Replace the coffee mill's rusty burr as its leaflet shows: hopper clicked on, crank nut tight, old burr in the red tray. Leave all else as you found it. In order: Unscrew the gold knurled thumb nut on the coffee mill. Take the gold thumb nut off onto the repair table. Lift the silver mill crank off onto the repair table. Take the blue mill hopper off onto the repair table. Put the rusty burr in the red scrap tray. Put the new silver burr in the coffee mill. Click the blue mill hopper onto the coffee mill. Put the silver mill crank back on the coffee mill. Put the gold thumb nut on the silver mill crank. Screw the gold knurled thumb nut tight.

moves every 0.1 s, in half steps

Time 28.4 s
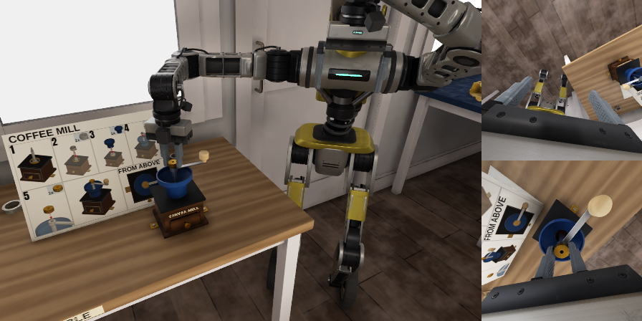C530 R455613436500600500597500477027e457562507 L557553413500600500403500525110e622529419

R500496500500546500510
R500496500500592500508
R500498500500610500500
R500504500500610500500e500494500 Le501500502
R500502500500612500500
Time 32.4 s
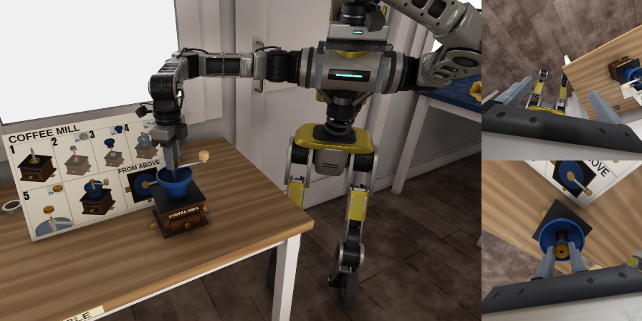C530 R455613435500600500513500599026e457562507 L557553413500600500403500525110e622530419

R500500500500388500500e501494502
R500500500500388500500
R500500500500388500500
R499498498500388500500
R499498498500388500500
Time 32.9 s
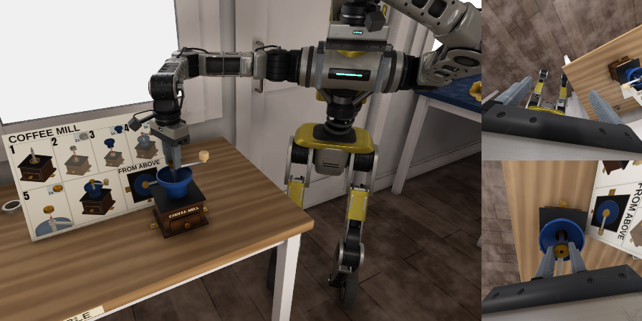C530 R455613436500600500422500563026e457561507 L557553413500600500403500525110e622529419

R499498498500388500500
R499498498500388500500
R500498500500388500500
R500498500500388500500e503496501
R500498500500388500500
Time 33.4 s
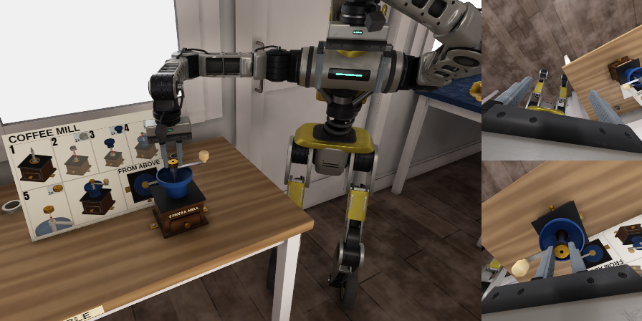C530 R455613436500600500406500465026e457562508 L557553413500600500403500525110e622529419

R500498500500388500500
R500498500500388500500
R500498500500388500500
R500498500500388500500
R500498500500388500500e500494500 Le501500502
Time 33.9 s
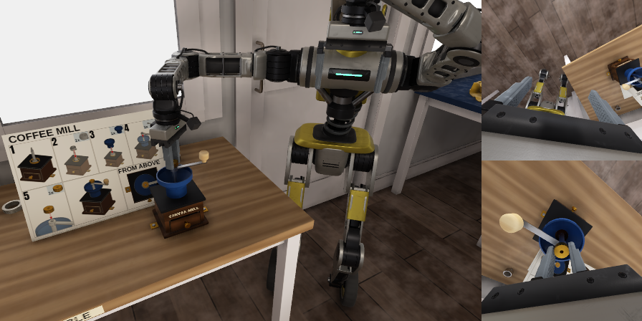C530 R455613435500600500481500402026e457562508 L557553413500600500403500525110e622529419

R500498500500388500500
R500498500500388500500
R500498500500388500500
R500496500500388500500
R500496500500388500500
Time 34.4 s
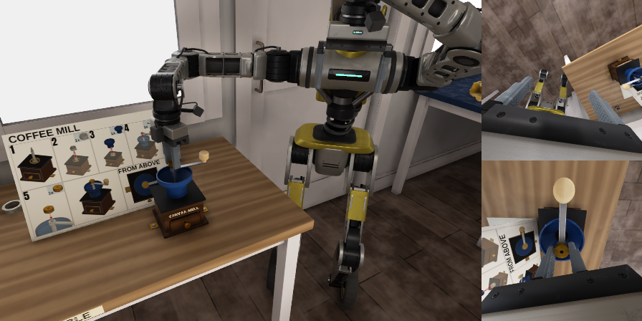C530 R455613435500600500575500433026e457562508 L557553413500600500403500525110e622529419

R500496500500396500500
R500496500500434500500
R500496500500474500500
hold
hold
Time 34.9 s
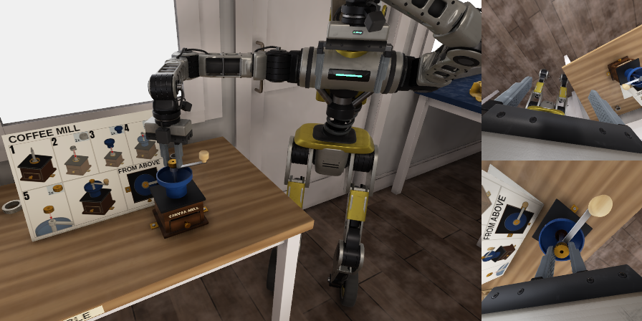C530 R455613435500600500598500478026e457562508 L557553413500600500403500525110e622529419

R500496500500546500510
R500496500500592500509e502494499
R500498500500612500500
R500502500502612499500
R501504502502612499500
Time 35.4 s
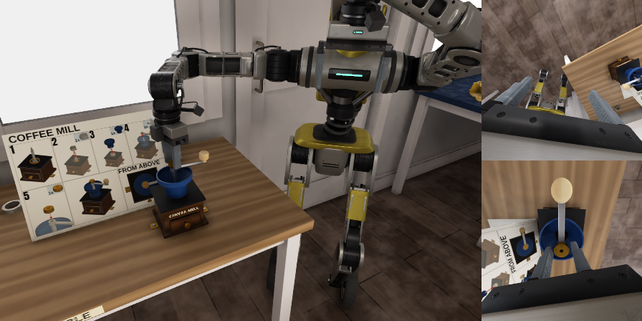C530 R455613435500600500557500418035e457561507 L557553413500600500403500525110e622529419

R501502502500612500500
R500500500500612500500
R500500500500612500500
R500500500500612500500e500494500 Le501500502
R500500500500612500500
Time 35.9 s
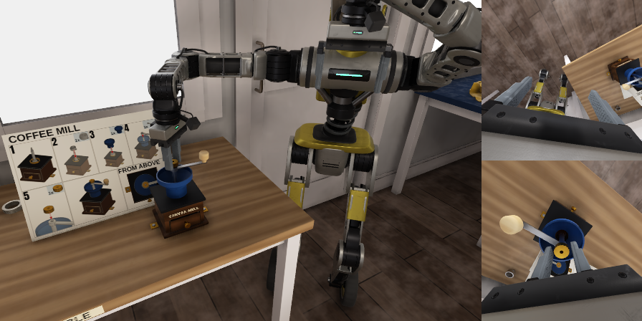C530 R455613435500600500459500409035e457561507 L557553413500600500403500525110e622529419

R500498500500612500500
R500500500500612500500
R500502500500612500500
R500500500500612500500
R500500500500612500500
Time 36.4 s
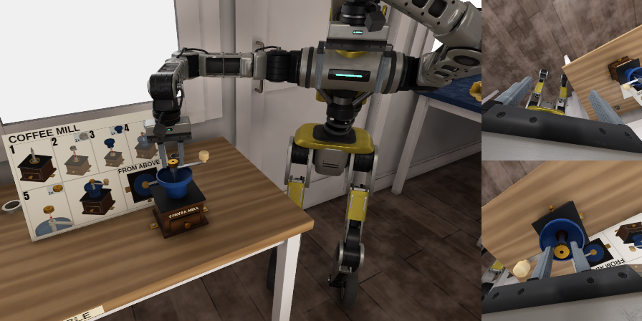C530 R455613435500600500401500488035e457562507 L557553413500600500403500525110e622529419

R500500500500612500500e501496502
R500500500500612500500
R500500500500612500500
R500502500500612500500
R500500500500610500500
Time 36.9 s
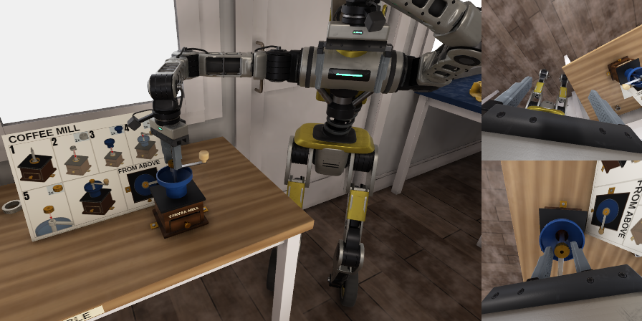C530 R455613435500600500431500572035e457562507 L557553413500600500403500525110e622529419

R500500500500610500500
R500500500500612500500e502496499
R500500500502612499500
R500500500500612500500
R500500500500612500500
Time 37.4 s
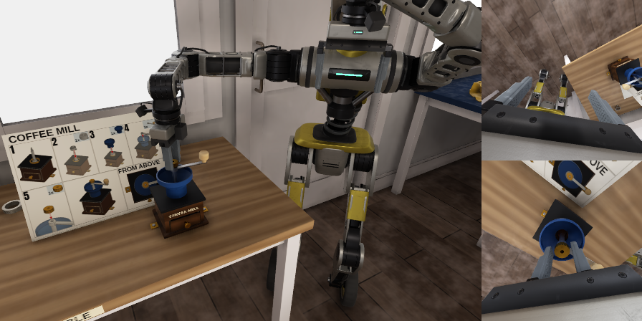C530 R455613435500600500536500593035e457561507 L557553413500600500403500525110e622529419

R500500500500612500500
R500500500500612500500
R500500500500604500500e500494500 Le501500502
R500500500502566499500
R500500500500526500500
